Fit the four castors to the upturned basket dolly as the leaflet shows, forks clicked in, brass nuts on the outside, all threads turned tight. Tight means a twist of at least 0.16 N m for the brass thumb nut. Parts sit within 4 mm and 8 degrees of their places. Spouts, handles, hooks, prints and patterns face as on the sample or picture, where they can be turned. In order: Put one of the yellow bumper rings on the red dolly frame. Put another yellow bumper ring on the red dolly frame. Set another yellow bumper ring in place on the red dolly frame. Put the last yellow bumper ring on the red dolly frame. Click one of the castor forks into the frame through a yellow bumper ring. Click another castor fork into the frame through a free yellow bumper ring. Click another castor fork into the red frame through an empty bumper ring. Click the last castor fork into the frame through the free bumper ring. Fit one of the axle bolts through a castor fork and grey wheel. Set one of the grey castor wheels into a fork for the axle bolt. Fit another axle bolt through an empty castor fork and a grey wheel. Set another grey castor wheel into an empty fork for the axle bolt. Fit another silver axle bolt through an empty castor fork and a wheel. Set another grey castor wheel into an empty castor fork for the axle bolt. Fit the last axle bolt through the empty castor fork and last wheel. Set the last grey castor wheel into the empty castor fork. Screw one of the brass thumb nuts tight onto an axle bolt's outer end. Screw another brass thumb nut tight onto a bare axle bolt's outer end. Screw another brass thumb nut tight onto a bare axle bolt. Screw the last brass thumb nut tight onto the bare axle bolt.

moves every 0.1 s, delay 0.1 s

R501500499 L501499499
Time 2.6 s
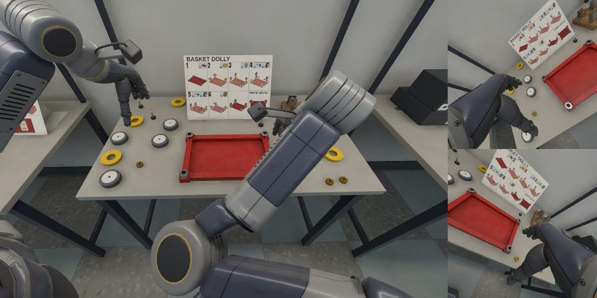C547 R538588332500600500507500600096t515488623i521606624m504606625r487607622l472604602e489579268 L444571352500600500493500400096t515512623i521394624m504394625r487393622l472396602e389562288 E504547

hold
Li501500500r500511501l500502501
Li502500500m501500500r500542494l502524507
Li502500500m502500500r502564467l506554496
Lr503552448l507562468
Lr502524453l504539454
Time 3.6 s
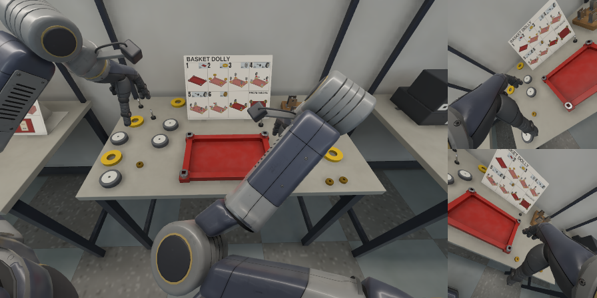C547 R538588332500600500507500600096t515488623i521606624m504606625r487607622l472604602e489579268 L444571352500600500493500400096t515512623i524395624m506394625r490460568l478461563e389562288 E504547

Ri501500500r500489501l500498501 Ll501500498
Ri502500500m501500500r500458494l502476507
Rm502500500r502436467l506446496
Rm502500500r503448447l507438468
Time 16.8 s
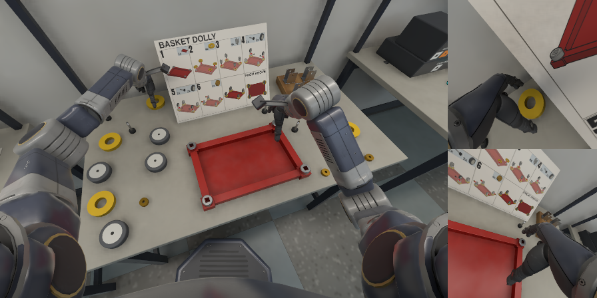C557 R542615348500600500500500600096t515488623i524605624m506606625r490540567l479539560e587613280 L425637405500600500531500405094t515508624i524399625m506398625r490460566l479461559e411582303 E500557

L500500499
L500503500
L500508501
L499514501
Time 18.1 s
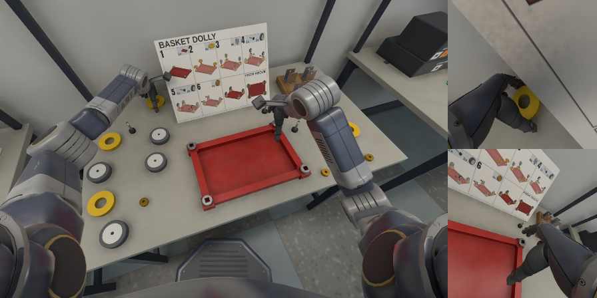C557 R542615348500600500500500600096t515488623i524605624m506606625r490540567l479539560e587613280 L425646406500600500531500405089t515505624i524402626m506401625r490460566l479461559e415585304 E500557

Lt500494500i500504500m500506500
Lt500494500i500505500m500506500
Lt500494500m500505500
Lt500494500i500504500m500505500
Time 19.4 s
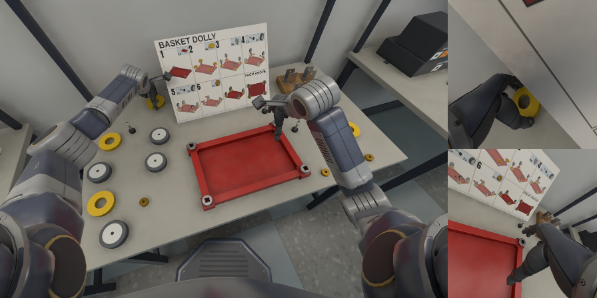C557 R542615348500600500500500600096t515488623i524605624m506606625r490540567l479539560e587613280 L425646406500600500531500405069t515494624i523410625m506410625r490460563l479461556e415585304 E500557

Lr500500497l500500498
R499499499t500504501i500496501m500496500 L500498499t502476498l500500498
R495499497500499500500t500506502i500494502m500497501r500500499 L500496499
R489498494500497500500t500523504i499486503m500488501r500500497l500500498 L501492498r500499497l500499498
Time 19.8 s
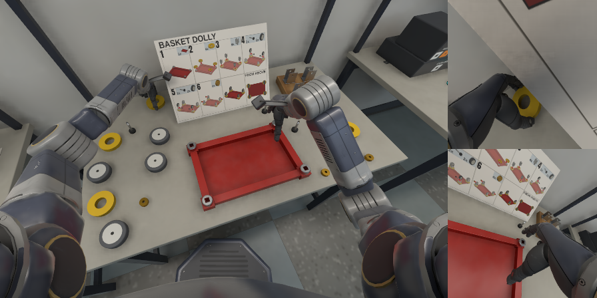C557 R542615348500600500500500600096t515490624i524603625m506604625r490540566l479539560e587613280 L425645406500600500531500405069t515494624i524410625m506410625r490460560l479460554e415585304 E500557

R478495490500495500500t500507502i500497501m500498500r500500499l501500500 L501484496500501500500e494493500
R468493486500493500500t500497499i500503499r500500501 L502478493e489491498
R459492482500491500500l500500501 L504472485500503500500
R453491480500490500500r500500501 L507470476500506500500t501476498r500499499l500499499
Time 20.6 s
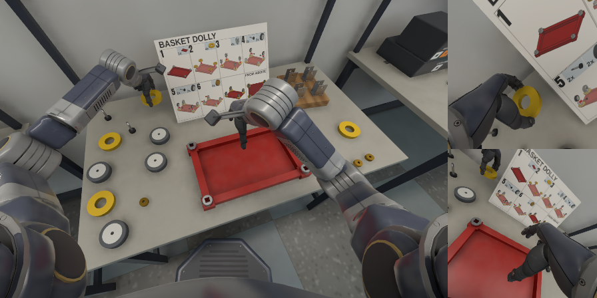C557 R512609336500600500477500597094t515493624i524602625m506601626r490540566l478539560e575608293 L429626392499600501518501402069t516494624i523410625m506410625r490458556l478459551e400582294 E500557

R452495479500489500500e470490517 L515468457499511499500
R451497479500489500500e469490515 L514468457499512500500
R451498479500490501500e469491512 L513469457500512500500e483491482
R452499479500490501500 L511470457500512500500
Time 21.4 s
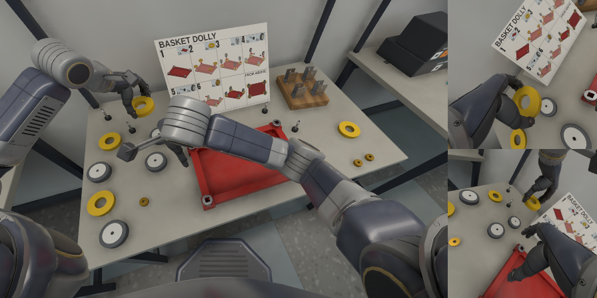C557 R466607318500600500445501584094t515493624i524602625m506601626r490540566l478539560e547599305 L435602353499600500481500402069t516494624i524410625m506410625r490458556l478458551e384579274 E500557

R452502479501489501500 L467497460500511499500e490511450
R454505480500489501500 L465498461500512500500e494511451
R456511480500489501500 L469498464500510500500e498510458
R457517481500489501500 L474499470499508500500e500508466
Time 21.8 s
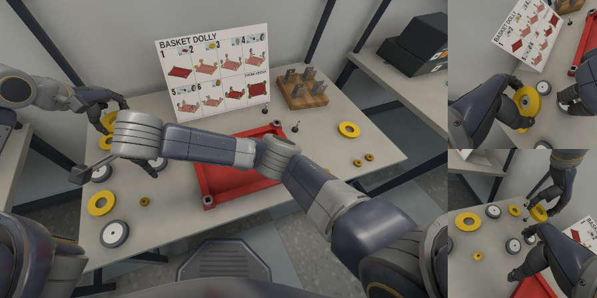C557 R445609309501600500432500573094t515493624i524602625m506601626r490540566l478539560e533595304 L421601337500600500465500406069t516494624i524410625m506410625r490458556l478458551e380583253 E500557

R457522482500489501500 L482499479499506500500e501505478
R458524483500490501500 L489499487500504500500e501501486
R458525483500490501500 L496499494500502500500e501501494
R459525482500489501500
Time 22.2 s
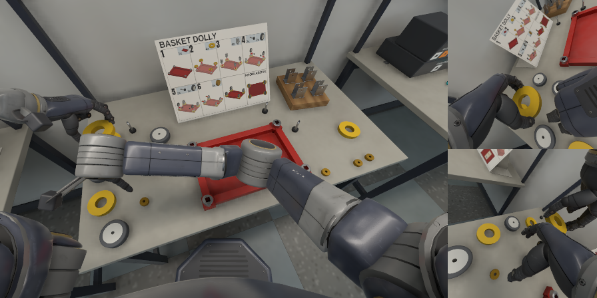C557 R426619301501600500421501562094t515493624i524602625m506601626r490540566l478539560e521593300 L414601329500600500458500409069t516494624i524410625m506410625r490458556l478458551e380586241 E500557

R461526483500489501500
R464526485501491501500 L501499499
R471525488501493501500
R480522491500495501500 L501499499
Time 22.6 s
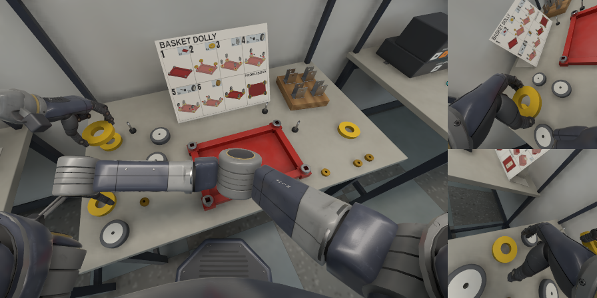C557 R408631294501600500413501549094t515493624i524602625m506601626r490540566l478539560e510592293 L414601329500600500457500410069t516494624i524410625m506410625r490458556l478458551e380586241 E500557

R491516496500497501500
R498510499
hold
hold
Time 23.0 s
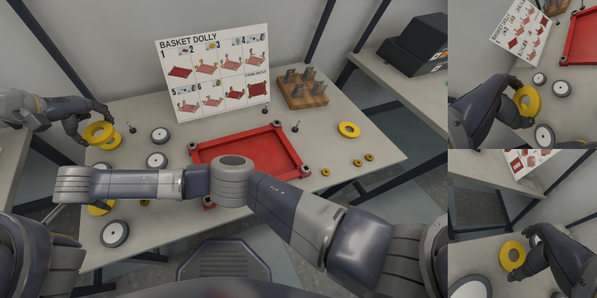C557 R404637293500600500411500546094t515493624i524602625m506601626r490540566l478539560e506592289 L414601329500600500457500410069t516494624i524410625m506410625r490458556l478458551e380586241 E500557

hold
R501500499
hold
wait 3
R502504499
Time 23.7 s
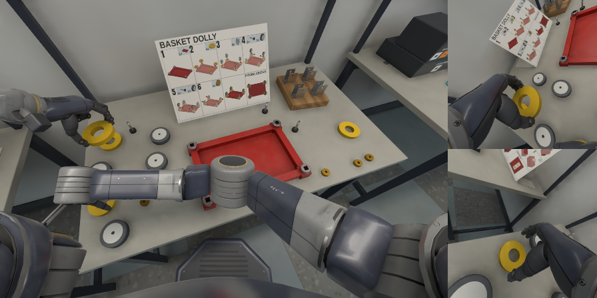C557 R404637293500600500411500546094t515493624i524602625m506601626r490540566l478539560e506592289 L414601329500600500457500410069t516494624i524410625m506410625r490458556l478458551e380586241 E500557

R503509499
R504514500
R503517500e503504500
R502515499
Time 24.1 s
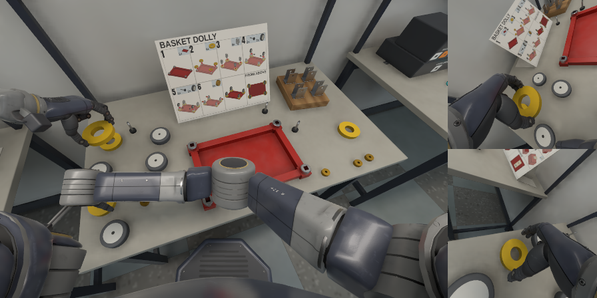C557 R405641293500600500411500546094t515493624i524602625m506601626r490540566l478539560e507594288 L414601329500600500457500410069t516494624i524410625m506410625r490458556l478458551e380586241 E500557

R501510499 Lt500476498i500512501m499513499r500499500
hold
hold
hold
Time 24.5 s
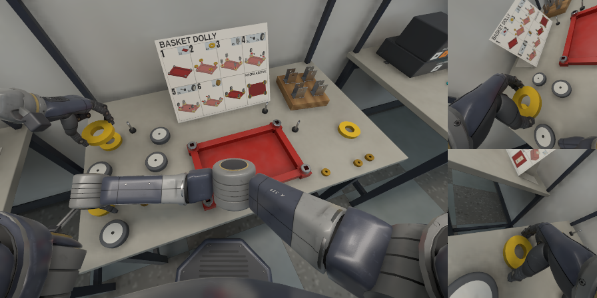C557 R405645293500600500411500546094t515493624i524602625m506601625r490540566l478539560e508595288 L414601329500600500457500410068t515494624i524411626m506410625r490457556l478458551e380586241 E500557

Rt500506500i500495500m500495500
hold
Rt500505500i500496500
R501500499t500505500i500496500m500495500
Rt500505500i500496500m500495500
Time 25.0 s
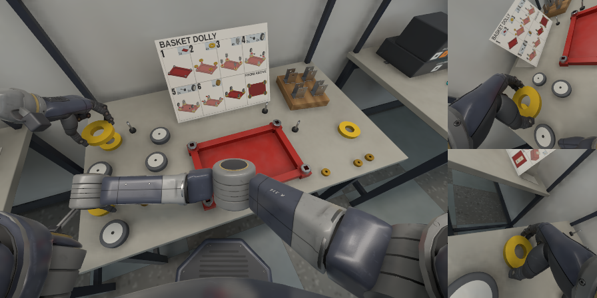C557 R405645293500600500411500546083t515499624i523596626m506597625r490540566l478539560e508595288 L414601329500600500457500410068t515494624i524411626m506410625r490457556l478458551e380586241 E500557

Rt500505500i500496500
Rt500505500i500496500m500495500
Rt500501500i500501500m500495500
Ri500501500m500495500
Rt500504500i500498500m500499500
Rt500514500i500493500m500495499r500501498l501500498
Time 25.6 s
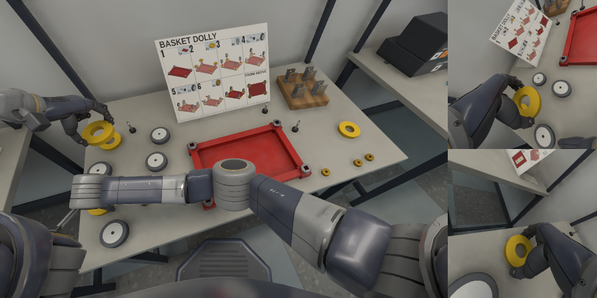C557 R405646293500600500411500546075t515502624i523594626m506591625r490540566l478539560e508595288 L414601329500600500457500410068t515494624i524411626m506410625r490457556l478458551e380586241 E500557

Rt501522499i500489500m500491499r500500497
Rt501524499i499489501m500489499l501500497
Rt501524498i499488500m500487499r500500497
Ri499487500r500500497l501500497
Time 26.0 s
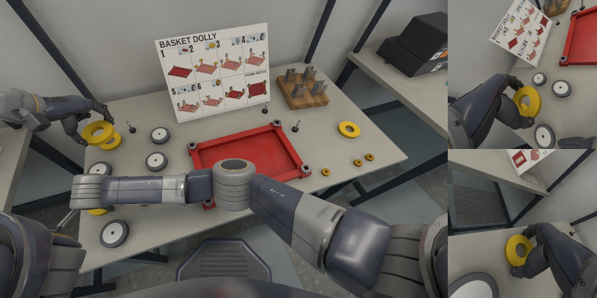C557 R405646293500600500411500546071t515506624i524592625m506591625r490540564l479539557e508595288 L414601329500600500457500410068t515494624i524411626m506410625r490457556l478458551e380586241 E500557

Rr500500497
Rr500500497l500500498
R502495499r500500497l500500498
R502486499
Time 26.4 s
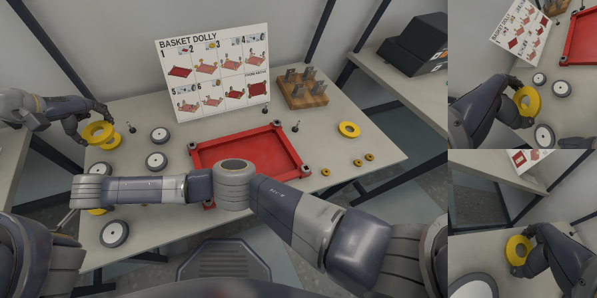C557 R405646293500600500411500546070t515505624i524591625m506590625r490540560l479539554e508595288 L414601329500600500457500410068t515494624i524411626m506410625r490457556l478458551e380586241 E500557

R501480499t502524498r500501498l500501498
R500478499
R501483499
R501491499i498488500r500501499l500501499
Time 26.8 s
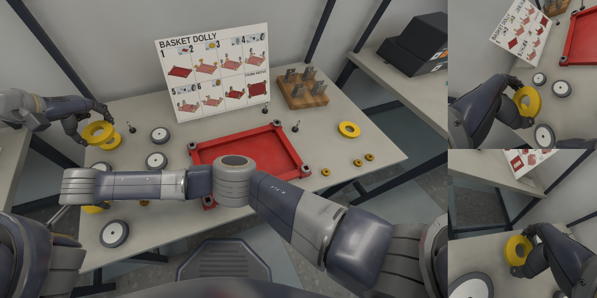C557 R405638293500600500411500546070t515505624i524591625m506590625r490541558l479540552e507593289 L414601329500600500457500410068t515494624i524411626m506410625r490457556l478458551e380586241 E500557

hold
hold
Rr499501499l500501499 Lt502476498i499511500
B501496500
B505485500
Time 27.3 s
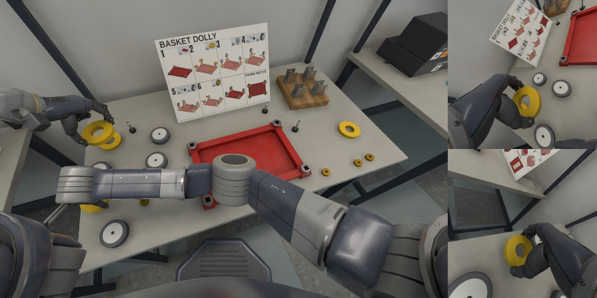C557 R405637293500600500411500546070t515505624i524591625m506590625r490541557l478541551e507592290 L414601329500600500457500410068t515494624i524411626m506410625r490457556l478458551e380586241 E500557

B511471500
B515458500
B517451500
B518449500
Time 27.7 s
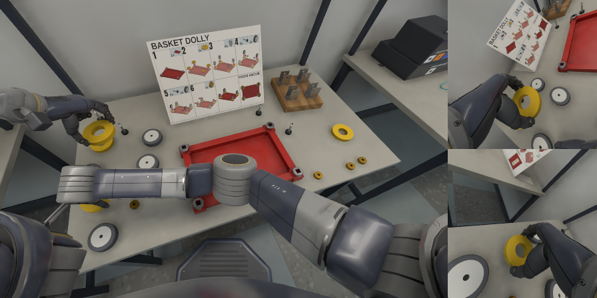C557 R406637293500600500411500546070t515505624i524591625m506590625r490542556l478542551e510593291 L415601329501600500457500410068t516494624i523411626m506410625r490457556l478458551e382586242 E500557

B517454500
B513464500
B508478500
hold
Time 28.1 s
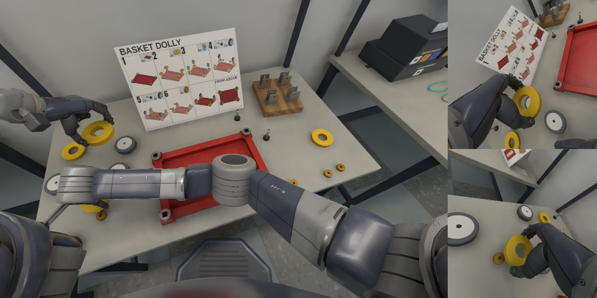C557 R404637293500600500411500546070t515505624i524591625m506590625r490542556l478542551e505592289 L413600328500600500457500410068t516494624i523411626m506410625r490457556l478458551e379586240 E500557

hold
hold
hold
hold
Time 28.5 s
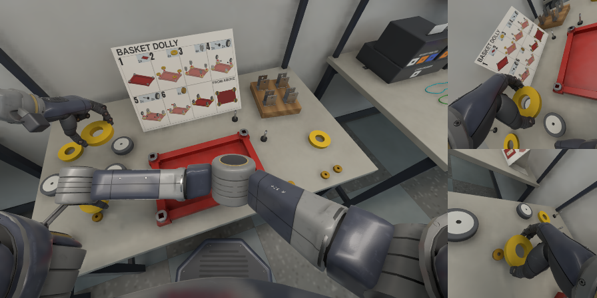C557 R405637293500600500411500546070t515505624i524591625m506590625r490542556l478542551e508592290 L414601328500600500457500409068t516494624i523411626m506410625r490457556l478458551e381586241 E500557

hold
Lt500476498
R500500499
hold
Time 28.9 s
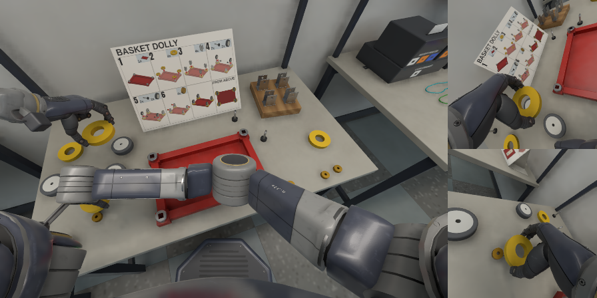C557 R405637293500600500411500546070t515505624i524591625m506590625r490542556l478542551e507592289 L414601329500600500457500410068t516494624i523411626m506410625r490457556l478458551e380586241 E500557

hold
R506496501 L502494499
R511493505500501500500 L503486499
R519489510 L503475499500499500500
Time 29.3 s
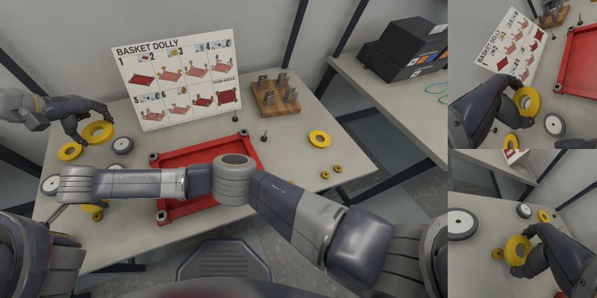C557 R406636293500600500411500546070t515505624i524591625m506590625r490542556l478542551e508593290 L414600329500600500457500410068t515494624i523411626m506410625r490457556l478458551e380585241 E500557

R527485513500502500500 L503465500500498500500
R534480517500503500500 L504456500500497500500e491469514
R539477520500503500500 L506451499500497500500e491463513
R541476521500502500500 L508450499500497500500
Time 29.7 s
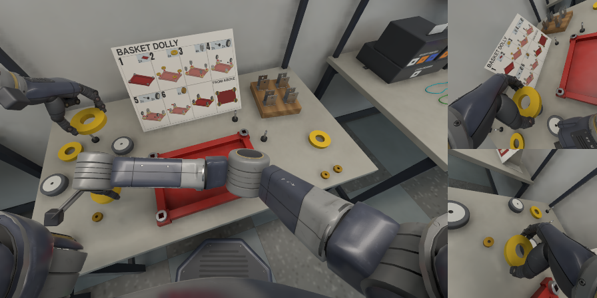C557 R414631298500600500412500548070t515505624i524591625m506590625r490542556l478542551e517595296 L415589329500600500459500409068t515494624i523411626m506410625r490457556l478458551e377576246 E500557

R541476521500502499500 L512454500500497500500
R541478521500503499500e529500514 L521465501500497500500
R542481522500503499500 L530477502500497500500
R544486523500503500500 L536492502500497500500e502481518
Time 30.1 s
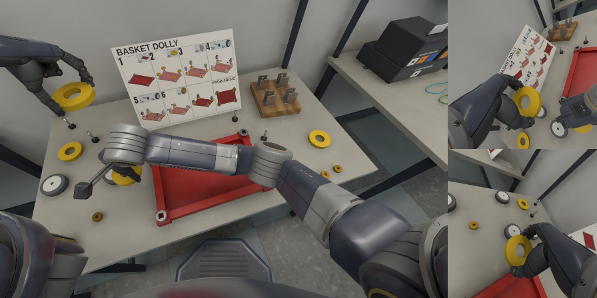C557 R434620309500600500415499552070t515505624i524591625m506590625r490542556l478542551e530597302 L420567329500600500464500407068t515494624i523411626m506410625r490457556l478458551e375561253 E500557

R545491523500503500500 L538506502500497500500e503488516
R545496523500502499500 L531521502500497500500
R545499524500502499500 L521532501500498500500
R545499524500503500500 L512542500500498500500
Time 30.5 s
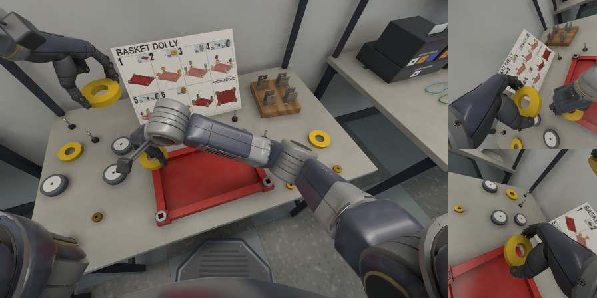C557 R453616319500600501417499555070t515505624i524591625m506590625r490542556l478542551e545600304 L435569331500600500469500405068t515494624i523411626m506410625r490457556l478458551e376556260 E500557

R545499524500503500500 L506549499500497500500e499528490
R545499524500503499500 L503551498501497500500e502530488
R546500523500503499500e532504493 L503551498501497500500e503532487
R546501523500503500500e531504491 L503551499500497500500e505531488
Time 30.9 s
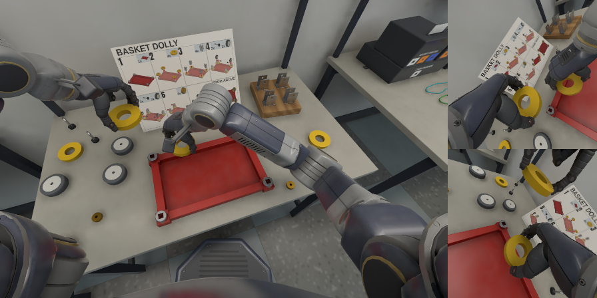C557 R472616330500600501419499559070t515505624i524591625m506590625r490542556l478542551e560604301 L438590331500600500472500404068t515494624i523411626m506410625r490457556l478458551e376568257 E500557

R545503524500503500500 L503550499500497500500e506530488
R545505524t500524498m501488499r500501499 L503549499500497500500e507531487
R545507524500503500500 L503547499e509528488
R545508524500503500500 L503541499501498500500e509523489
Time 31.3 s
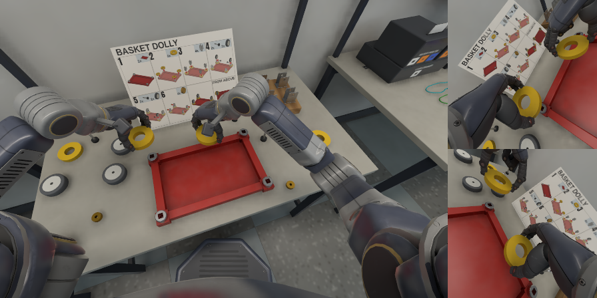C557 R492618341500600501422500562070t515505624i524591625m506590625r490542556l478542551e573607296 L439612331500600499477500403068t515494624i523411626m506410625r490457556l478458551e379582252 E500557

R544509523500503499500 L502533499
R542510522500503499500 L501521499
R538512520500503500500 L501511499
R530513515 L500504499
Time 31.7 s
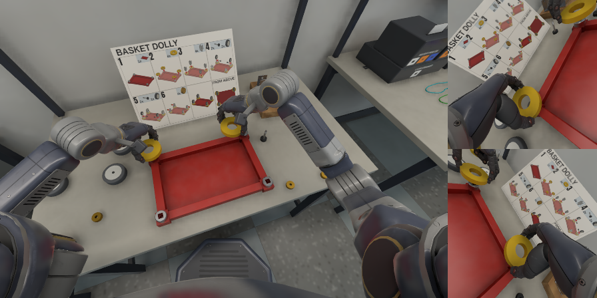C557 R511622352500600500425500566070t514505624i524591625m506590625r490543556l478542551e581609290 L439627331500600500478500402068t515494624i523411626m506410625r490457556l478458551e382590247 E500557

R521513510500501500500
R511511505 L500499499
R504507501
R501503499t502524498
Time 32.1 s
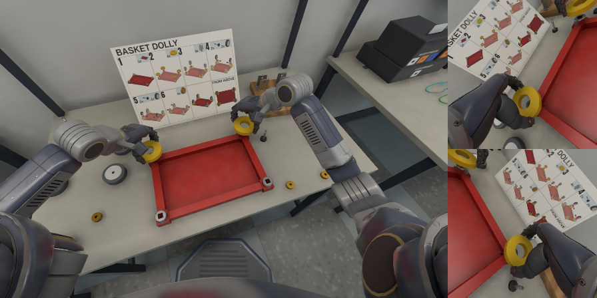C557 R520628357500600500426500567070t514505624i524591625m506590625r490543556l478542551e583611286 L439629331500600500478500402068t515494624i523411626m506410625r490457556l478458551e382591246 E500557

hold
hold
hold
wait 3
R500502500 L500502499
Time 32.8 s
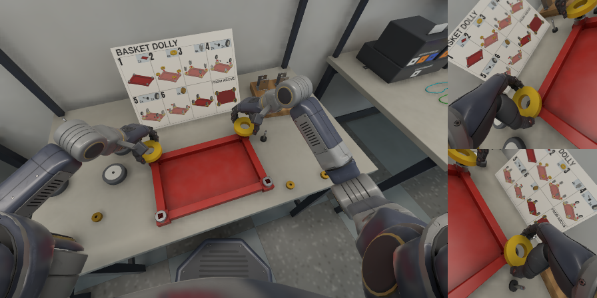C557 R520629357500600500426500567070t515505624i524591625m506590625r490543556l478542551e583611286 L439629331500600500478500402068t515494624i523411626m506410625r490457556l478458551e382591246 E500557

R500506500 L500505499
R500511499501500500500 L500510498
R500513499 L500513498500499499500
R500513499t503524498i498488500 L500513498
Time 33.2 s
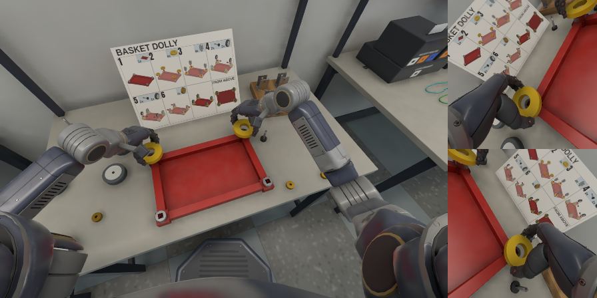C557 R520632357500600501426500567070t515505624i524591625m506590625r490543556l478542551e583612285 L439632331500600500479500402068t515494624i523411626m506410625r490457556l478458551e383592245 E500557

R500512500 L500511498
R501511499 L500510499
R501509499 L500509499
R500507499 L500506499
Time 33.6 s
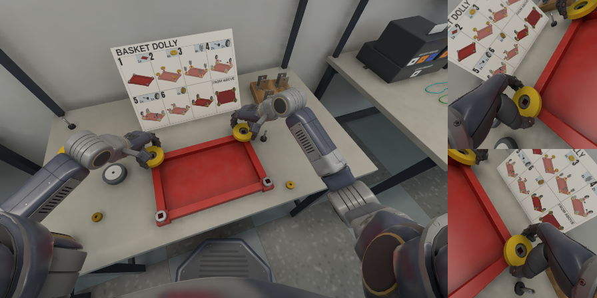C557 R520638357500600501426499567070t516505624i524591625m506590625r490543556l478542551e582615282 L439638331501600500479500402068t515494624i523411626m506410625r490457556l478458551e384595243 E500557

R500504499 L501503499
L501501499
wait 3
Rt500524498
hold
hold
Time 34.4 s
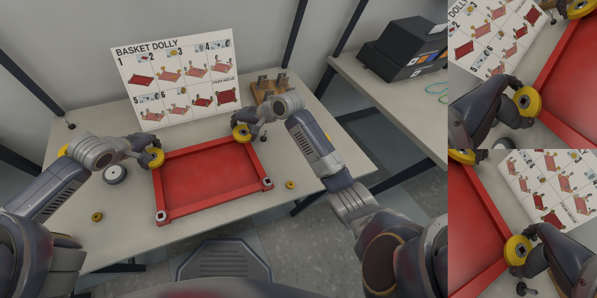C557 R520639357500600501426500567070t516505624i524591625m506590625r490543556l478542551e581615281 L439639331501600500479500402068t515494624i523411626m506410625r490457556l478458551e385596242 E500557

hold
hold
Rt500512500i499494501m500494500 Lt500488500i500506500m500506500
Rt501500500i500500501m500499500 Lt500501500i500501500m500501500
Rt500498500i500501500m500501500 Lt500501500i500498500m500499500
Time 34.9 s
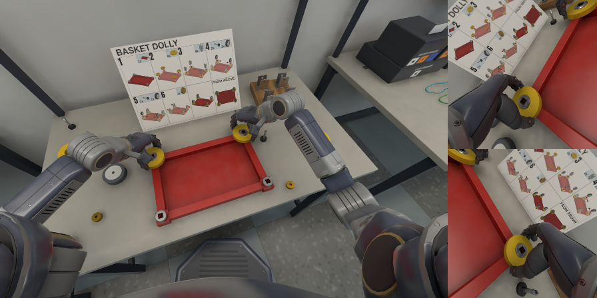C557 R520639357500600501426500567071t516505624i524592625m506591625r490543556l478542551e581615281 L439639331501600500479500402069t515495624i523411626m506410626r490457556l478458551e385596242 E500557

Rt500497500i500502500m500503500 Lt500502500i500497500m500497500
R501500499t500497500i500504499m500504500 Lt500503500i500496500m500496500
Rt500492500i500508500m500508500r500499502l500499501 Lt500509500i500492500m500492500r500501502l500501501
Rt499493500i500506500m500506500r500498506l501497503 Lm500494500r500500504l501503503
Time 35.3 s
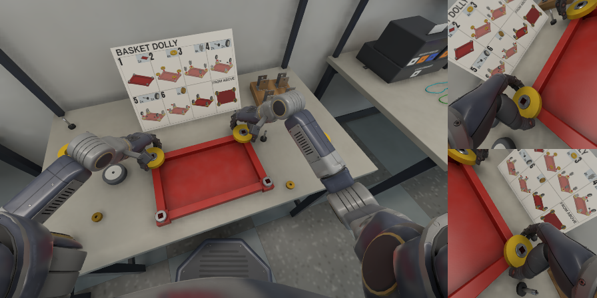C557 R520639357500600501426499567079t516501624i524595625m506594625r490543556l478542551e581615281 L439639331501600500479500402077t515498624i524407626m506406626r490457556l478458551e385596242 E500557

Ri500502500r500498506l500499504 Li500497500r500501504l501502505
Rr500497504l501499503 Lr500503504l501501503
Rr500500505l501499506 Lr500502504l500500502
Rr500500504 Li500500499r500501505l500500502
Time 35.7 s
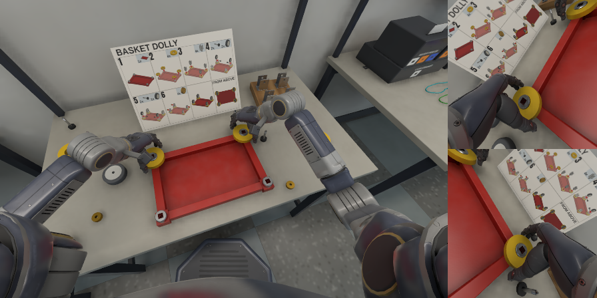C557 R520640357500600501426499567090t515494624i524599625m506599625r490540562l478540555e581615281 L439639331501600500479500402089t515506624i523402626m506401626r490459561l479461555e385596242 E500557

hold
Lm501500500l501500502
Rr500500501 Li500499500r500500501l501500502
hold
R500497499 L500497499l500500502
